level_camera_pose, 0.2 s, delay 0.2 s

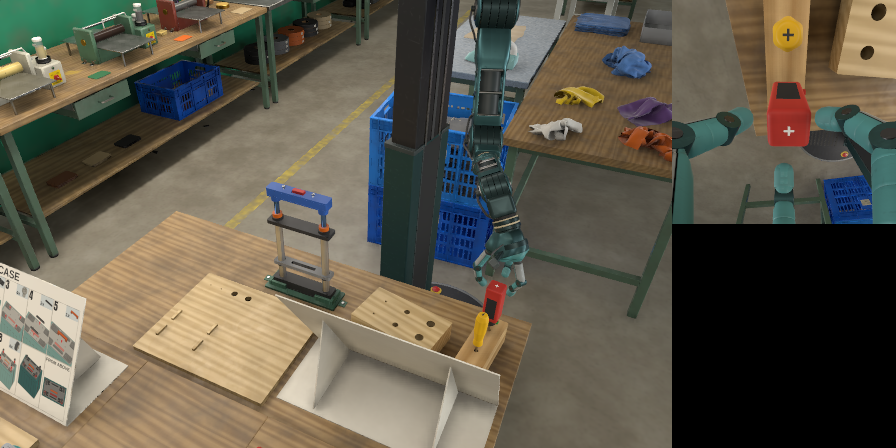R 389 922 1027, 0 100 0, -44 0 90, 60, tips 0 -38 152, 33 19 153, -33 19 152. Base. Camera 1166, -1 59 81, 100 2 0
R597730507500600500456500590060t500500500i500500500m500500500 B500500500

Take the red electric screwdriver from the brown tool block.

R596747507500600500456500590060
